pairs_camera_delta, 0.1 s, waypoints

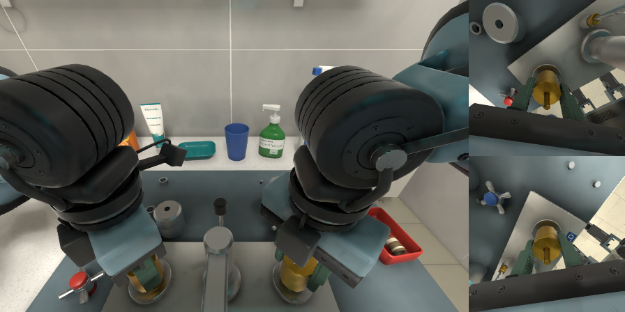R 86 147 260, 0 82 57, 68 42 -60, 40. L -123 146 260, 0 82 58, 68 43 -60, 43. Base. Camera 361, 0 -82 -58

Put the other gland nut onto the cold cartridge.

R: position x=-1 y=+0 z=+0 rotation rx=+0.4 ry=+3.2 rz=+2.8 grip=+11 | L: position x=-1 y=+0 z=+1 rotation rx=+0.0 ry=+3.7 rz=+2.5 grip=+9 | base forward=-1 left=+0 turn_left=+0.0
